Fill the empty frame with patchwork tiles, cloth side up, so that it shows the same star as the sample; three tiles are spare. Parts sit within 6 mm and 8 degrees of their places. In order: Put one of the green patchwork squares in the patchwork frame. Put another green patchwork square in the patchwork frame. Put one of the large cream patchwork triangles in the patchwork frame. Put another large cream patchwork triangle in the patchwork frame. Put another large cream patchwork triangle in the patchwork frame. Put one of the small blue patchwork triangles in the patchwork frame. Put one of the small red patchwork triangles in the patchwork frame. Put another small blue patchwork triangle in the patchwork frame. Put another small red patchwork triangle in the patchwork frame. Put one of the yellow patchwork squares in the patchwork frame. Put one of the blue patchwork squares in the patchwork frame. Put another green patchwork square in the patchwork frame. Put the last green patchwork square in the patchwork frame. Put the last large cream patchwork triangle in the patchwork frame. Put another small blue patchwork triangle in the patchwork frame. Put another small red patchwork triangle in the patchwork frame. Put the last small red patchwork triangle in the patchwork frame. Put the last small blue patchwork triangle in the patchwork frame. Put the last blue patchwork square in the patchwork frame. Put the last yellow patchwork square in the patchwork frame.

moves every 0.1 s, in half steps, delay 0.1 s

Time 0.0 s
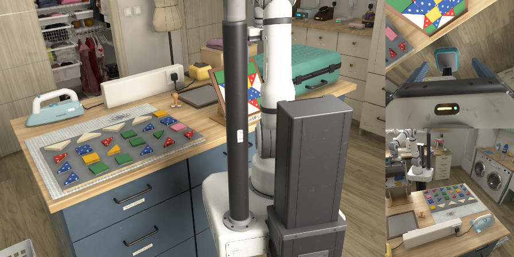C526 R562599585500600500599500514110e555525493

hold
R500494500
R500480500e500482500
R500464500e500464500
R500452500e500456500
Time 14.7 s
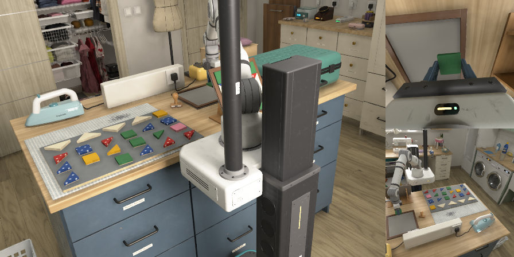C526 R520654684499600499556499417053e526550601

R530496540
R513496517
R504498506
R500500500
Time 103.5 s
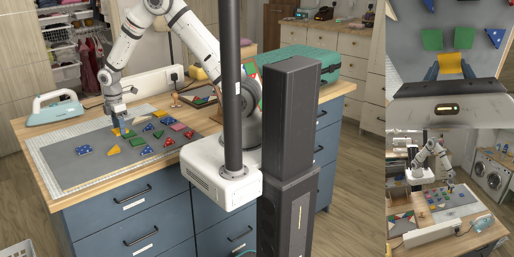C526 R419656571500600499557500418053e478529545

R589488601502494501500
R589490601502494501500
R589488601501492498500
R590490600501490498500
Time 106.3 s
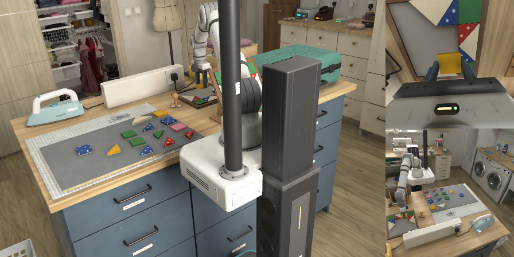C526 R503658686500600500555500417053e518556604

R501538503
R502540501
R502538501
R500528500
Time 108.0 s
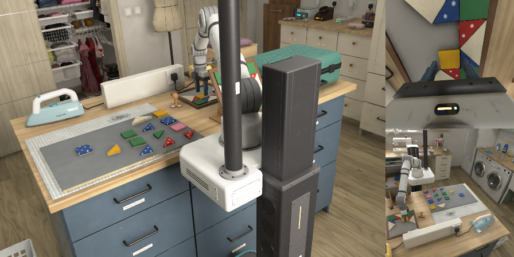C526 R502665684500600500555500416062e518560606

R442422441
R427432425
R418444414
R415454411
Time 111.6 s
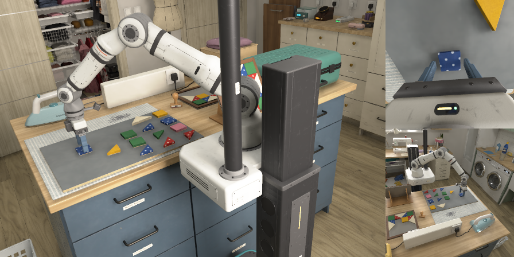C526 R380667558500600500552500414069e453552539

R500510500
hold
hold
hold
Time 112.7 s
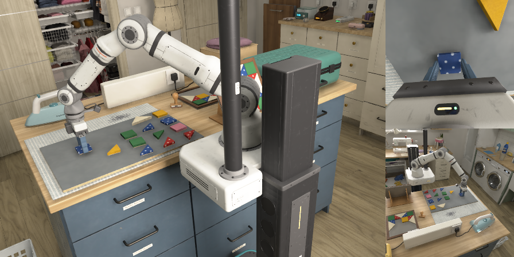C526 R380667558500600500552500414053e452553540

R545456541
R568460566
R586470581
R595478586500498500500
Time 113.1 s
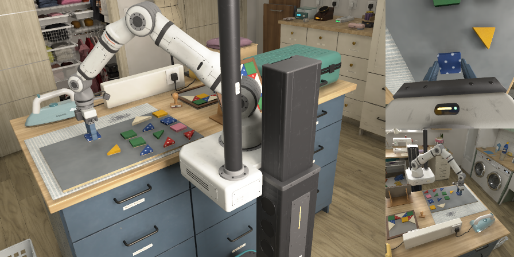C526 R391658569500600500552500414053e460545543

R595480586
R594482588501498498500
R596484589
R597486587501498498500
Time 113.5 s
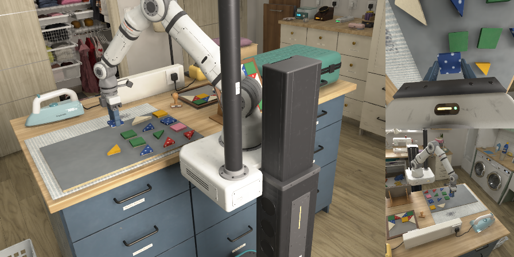C526 R411654588500600500553500415053e472536552

R595486586
R595486586500496500500
R597486585
R597486585501494498500
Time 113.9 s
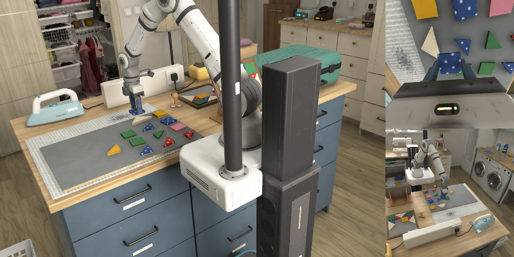C526 R432651607499600499555500416053e484531560

R597484585501492498500
R598484583501490498500
R600486584503488499500
R598486583502486501500
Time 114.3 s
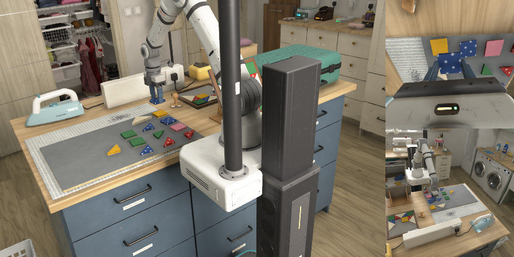C526 R454648626500600500560500420053e495529568

R598488583500486500500
R597490585501488498500
R596494589501488498500
R593498590501490498500
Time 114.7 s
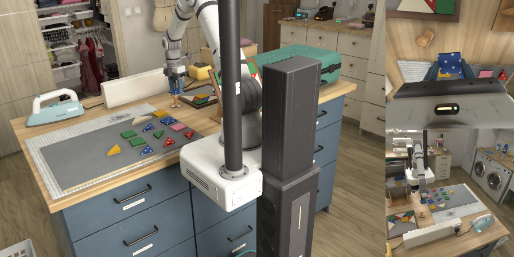C526 R475646645500600500568500426053e506530576

R591504591500492500500
R588512594500498500500
R584518598501504498500
R577526599503512499500
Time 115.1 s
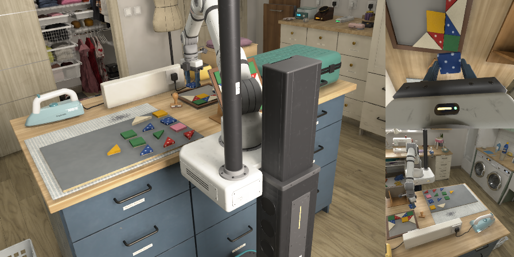C526 R495647665500600499571499429053e514537588

R573530600502518501500
R567532594502520501500
R557530584501522498500
R540522561501518498500
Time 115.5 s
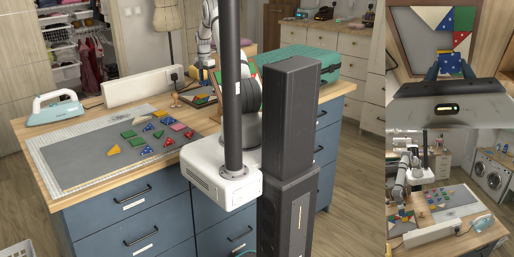C526 R510654686500600499561500421053e521552602

R523514536502510501500
R509506516502506501500
R502500505
hold
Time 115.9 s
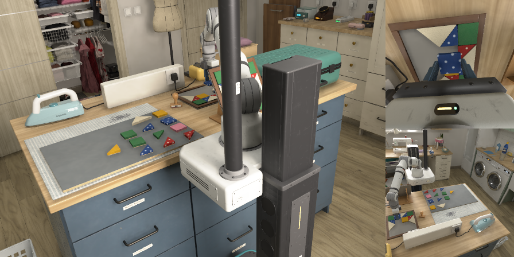C526 R515656693500600500554500416053e524561608

hold
R498516499
R498534499
R498548499
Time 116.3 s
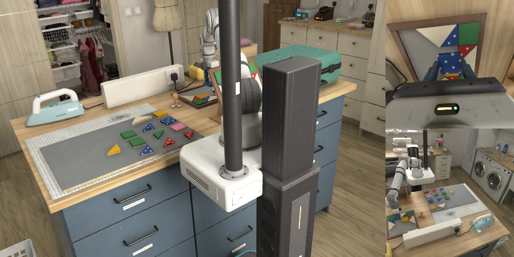C526 R515659693500600500555500416053e524562608

R500548500
R500542500
R500528500
R503516499
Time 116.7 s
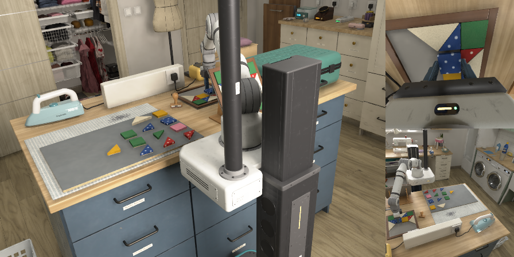C526 R515668693500600500555500416053e524567610

R505506498500500500510
R505500498500500500509
hold
hold
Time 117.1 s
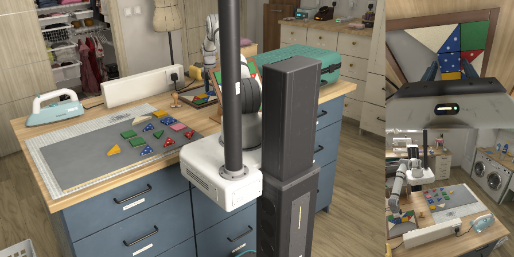C526 R515670693500600500555500416062e524568611

hold
hold
R500484500
R500464500
R499434497500498500500
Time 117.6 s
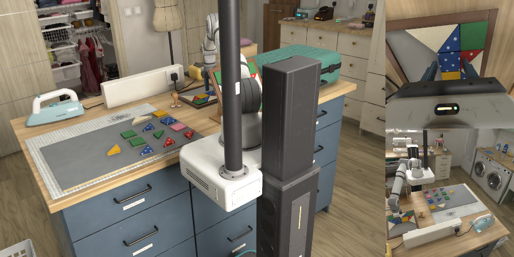C526 R515667693500600500555500416062e524567611

R496408492500498500507
R491386482500496500500
R487380470500492500500
R481384453500488500500
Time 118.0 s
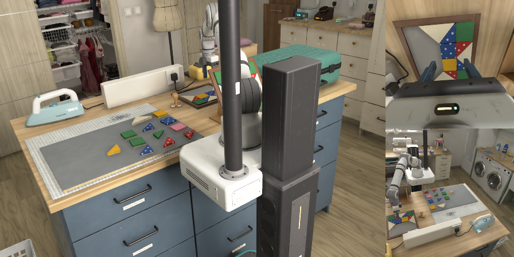C526 R514647690500600500557500418069e524557605

R473392438500482500500
R463408419500478500500
R457424406498476499500
R454442397498472499500
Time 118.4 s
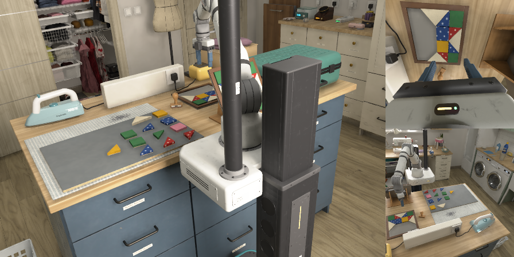C526 R507625676500600501568501426069e523538590

R451458392497470501500
R448472384497468501500
R446484383500468500500
R446492381500468500500
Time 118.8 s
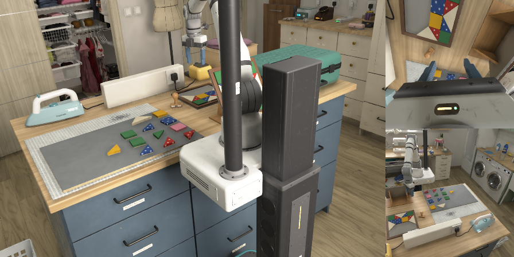C526 R497616651500600500583500444069e520523571

R446498381498468499500
R448500384498468499500
R448500384497468501500
R446500381497468501500
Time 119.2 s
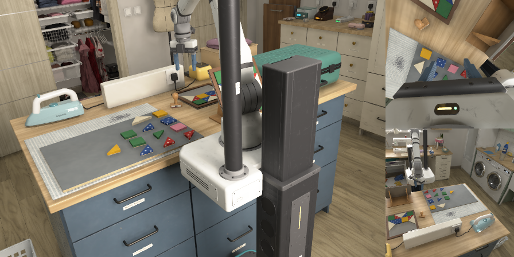C526 R485616626500600501594500465069e520514553

R446500383500468500500
R446500383500468500500
R446500383497468501500
R446500383497468501500
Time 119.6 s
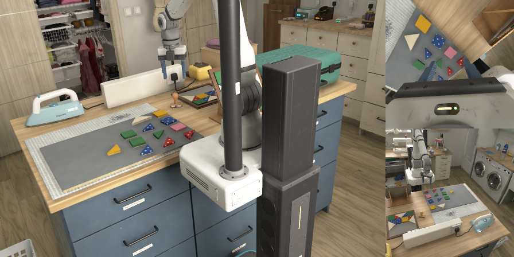C526 R475616603500600501599500486069e522510537

R446502383497468501500
R444502383498468499500
R444502383498468499500
R444504383499468502500
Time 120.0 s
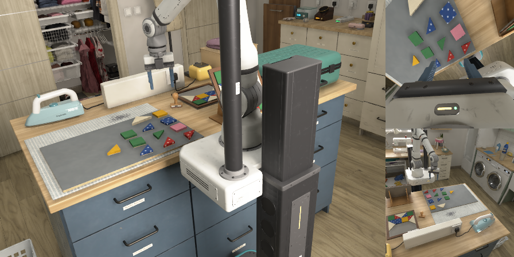C526 R462616574501600501599499513069e525508527

R445506385499468502500
R449508393497470501500
R455510406497474501500
R467510431497482501500
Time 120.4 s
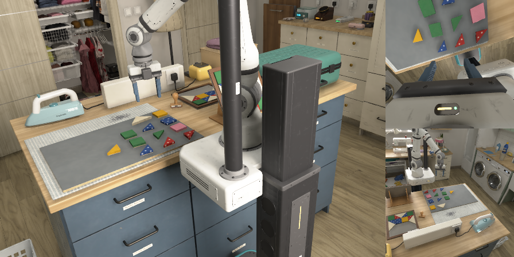C526 R451617550500600501593500536069e525508523

R477508458498488499500
R488504481
hold
hold
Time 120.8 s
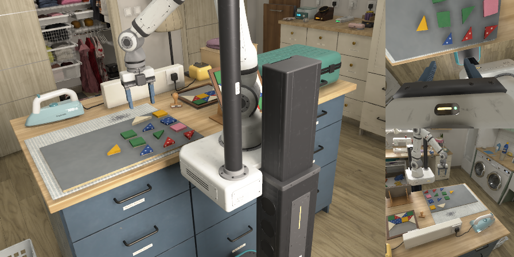C526 R448619542501600500590499543069e522508522

hold
hold
B497500496
B491500489
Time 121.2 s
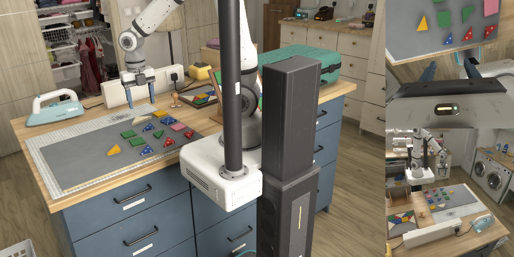C526 R448619542500600500590500543069e523508522

B484500478
B477500467
B470501456
B464501445
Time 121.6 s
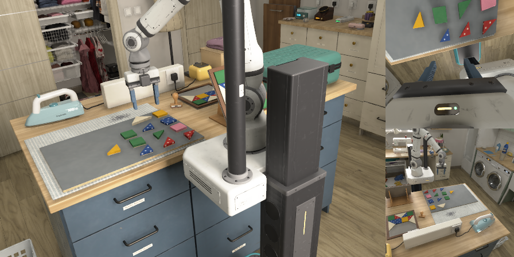C526 R453619539500600500592500539069e526508518

R500500500 B459502436
B455502428
B452503421
R502498501 B449504415
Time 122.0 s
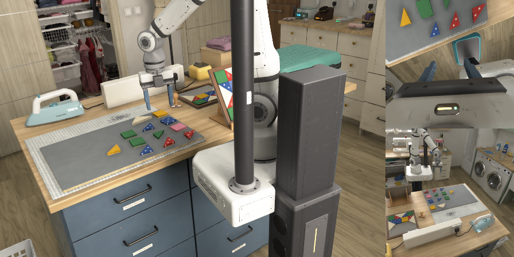C526 R466619535500600500596500527069e535508505

B447505410
B446506408
B446507407
B447507408
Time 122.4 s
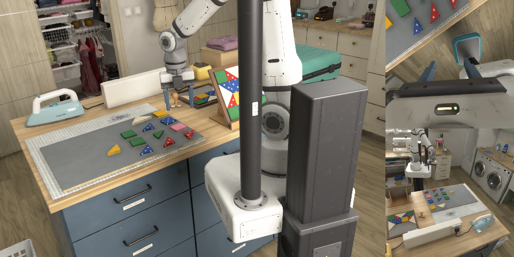C526 R485619528500600500600500509069e547508486

B449508413
B451510418
B454510426
R498500499 B460509437
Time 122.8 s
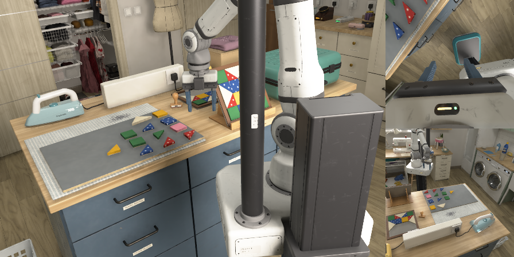C526 R501619521500600500600500490069e555508466

R502502505 B464511452
R494502498 B469513466
B475512476
B481512486
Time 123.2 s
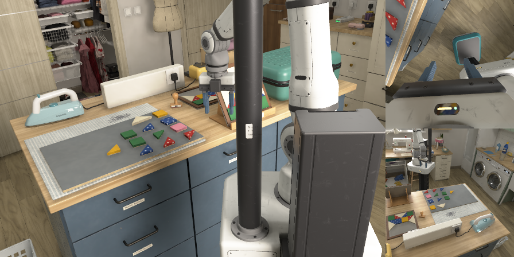C526 R516619513500600500596500472069e560508451

B486513497
R494500498 B493513503
B502513499
B512513487
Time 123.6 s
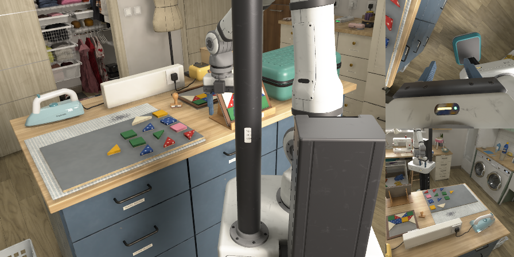C526 R518619510500600500595500470069e560508445

B522511463
B531510438
R505500504 B537508417
B542506400
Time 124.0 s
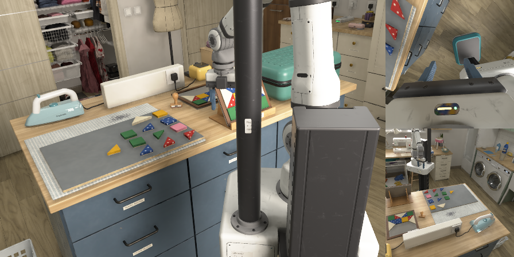C526 R523619522500600500595500468069e562508454

R501500503 B545504388
B546502383
B543501384
B539500389
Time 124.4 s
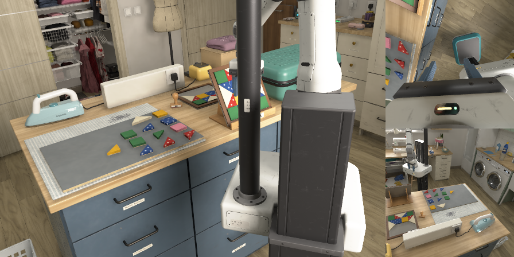C526 R542619545500600500589500454069e571508473

R497500497 B534496404
B526495421
B516495440
R493498495 B508492469
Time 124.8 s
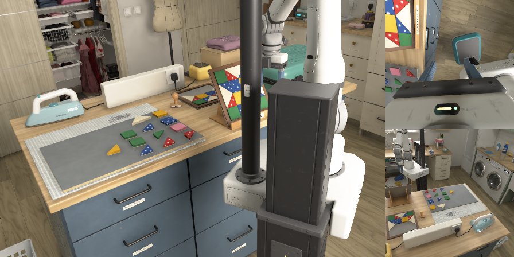C526 R566619562500600499578500437069e580508486

B508490496
R497498497 B515489513
B524490534
B532492559
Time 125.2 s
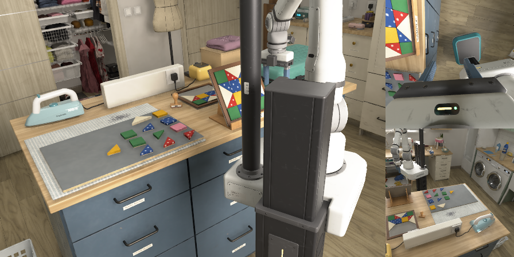C526 R573618567500600500574500433069e583508489

R499502502 B538494581
R496500499 B543497598
R497500501500498500500 B546499611
B547501618
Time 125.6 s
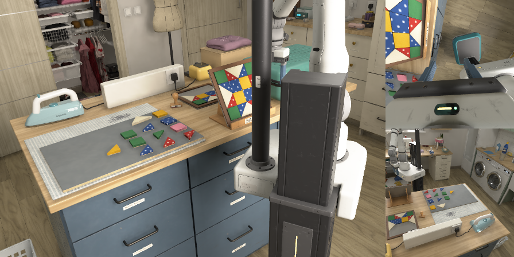C526 R571619581500600500581500442069e589508503

B547503621
B547507617
B544509605
B536506589
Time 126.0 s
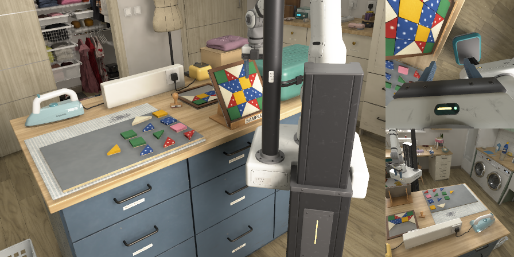C526 R556619593500600500592500462069e592508522

B528507571
B521512541
R495506509500502500500 B510511518
R503500499 B503511507
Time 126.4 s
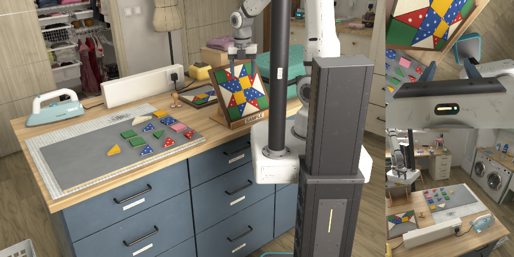C526 R544619597500600499598499478069e591508534

R507494492 B502512511
B504512525
R496504505 B507512539
R499500497 B510511551
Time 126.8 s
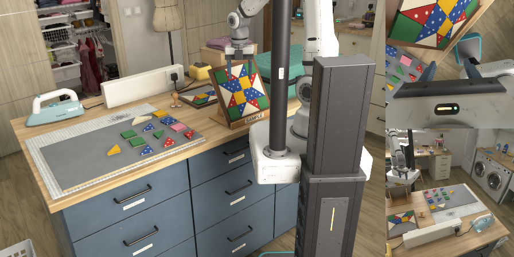C526 R541619596500600500598500482069e591508535

B514513560
B516513566
B516511571
B516511577
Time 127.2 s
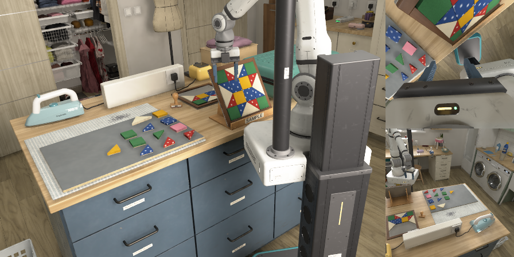C526 R525619590500600500600500500069e586508539

B519514578
B518512579
B514509573
B514512568
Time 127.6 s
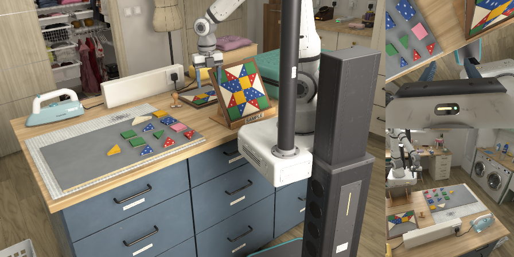C526 R509619579500600500597500524069e580508544

B514515558
B509511545
B505511538
B504514526
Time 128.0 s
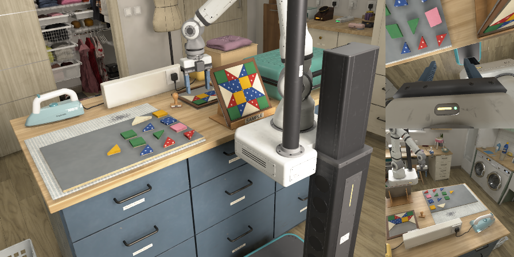C526 R499619569500600500592500540069e574508547

R490504503 B501514518
hold
R509496499
hold
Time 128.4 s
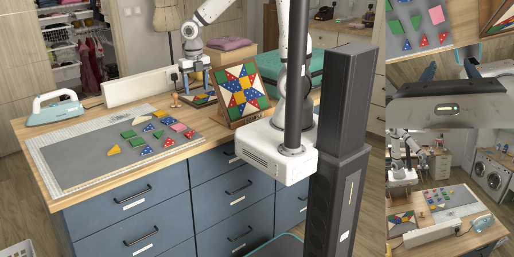C526 R497619568500600500591500542069e572508548

hold
hold
hold
hold
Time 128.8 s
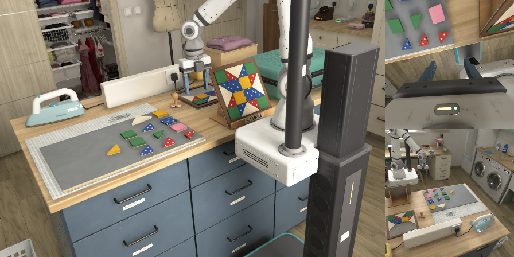C526 R497619567500600500590500543069e572508547

R500500500
hold
hold
B502500500
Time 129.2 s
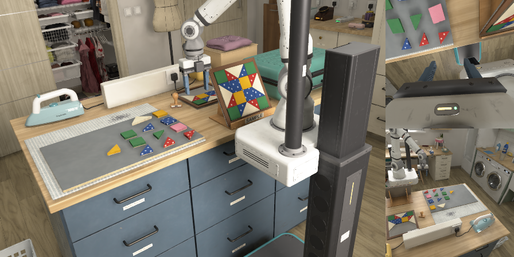C526 R497619567500600500590500543069e572508547

B509500500
B517500500
B518500498
B511499495
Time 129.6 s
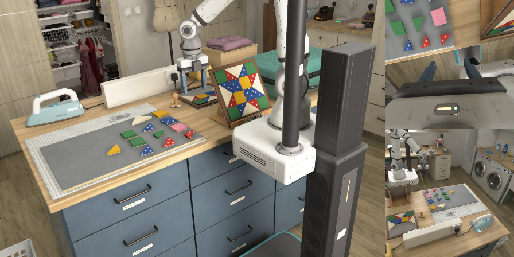C526 R494619570500600500590500544069e570508550

hold
hold
hold
hold
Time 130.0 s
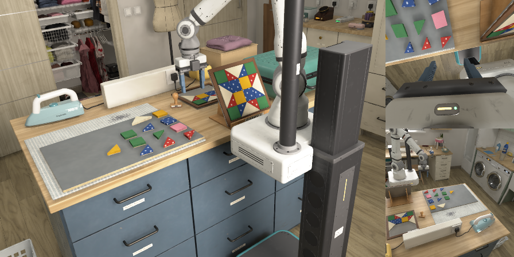C526 R493619571500600500590500543069e569508552

hold
hold
hold
hold
